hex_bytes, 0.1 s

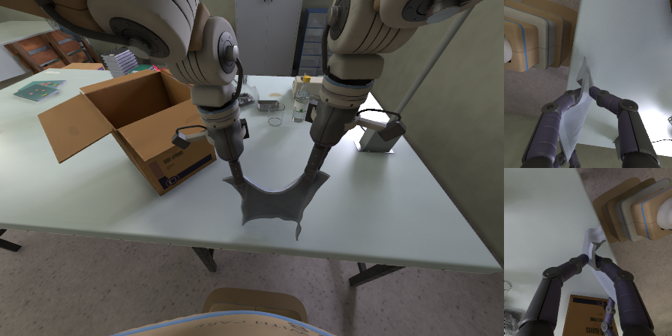R 122 268 232, 0 100 -2, -57 -2 -82, 0, tips 0 -7 147, 0 10 148. L -27 302 244, 13 99 1, -22 2 98, 0, tips 0 9 145, 0 -8 145. Head 5 48. Camera 1294, 0 75 67, 100 0 0

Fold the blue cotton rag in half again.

81C837826809822767FED8008008008008008008387E07E27E485588CFFF800800800800800800800800
